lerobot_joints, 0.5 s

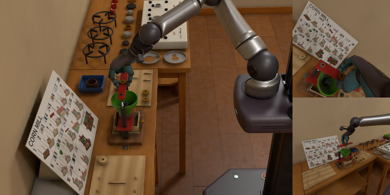R joints 54 59 92 101 -89 63 58, 591 27 240, 0 1 -100, 100 -5 0, 23, tips 15 26 124, 24 63 125, 6 64 125, -9 40 60, -20 37 57. Torso joints 674. Base. Camera 390 1398 1279, 6 -78 -63, -100 -4 -5
{"j1.pos": 53.7, "j2.pos": 58.6, "j3.pos": 92.2, "j4.pos": 101.3, "j5.pos": -89.4, "j6.pos": 63.2, "j7.pos": 58.4, "grip.pos": 24, "thumb_x.pos": 15.1, "thumb_y.pos": 25.7, "thumb_z.pos": 124.3, "index_x.pos": 24.3, "index_y.pos": 63.0, "index_z.pos": 125.4, "middle_x.pos": 6.0, "middle_y.pos": 64.1, "middle_z.pos": 125.2, "ring_x.pos": -9.3, "ring_y.pos": 40.1, "ring_z.pos": 60.3, "little_x.pos": -19.8, "little_y.pos": 37.4, "little_z.pos": 56.7, "t1.pos": 674.3, "forward.pos": 0.0, "left.pos": 0.0, "turn_left.pos": 0.0}

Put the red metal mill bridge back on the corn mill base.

{"j1.pos": 53.5, "j2.pos": 59.3, "j3.pos": 90.4, "j4.pos": 102.6, "j5.pos": -91.2, "j6.pos": 61.7, "j7.pos": 60.1, "grip.pos": 9, "thumb_x.pos": 17.0, "thumb_y.pos": 44.8, "thumb_z.pos": 118.8, "index_x.pos": 22.7, "index_y.pos": 53.1, "index_z.pos": 122.4, "middle_x.pos": 6.3, "middle_y.pos": 56.3, "middle_z.pos": 121.8, "ring_x.pos": -9.5, "ring_y.pos": 40.3, "ring_z.pos": 59.8, "little_x.pos": -19.7, "little_y.pos": 38.1, "little_z.pos": 56.2, "t1.pos": 674.4, "forward.pos": -0.1, "left.pos": 0.1, "turn_left.pos": 0.0}
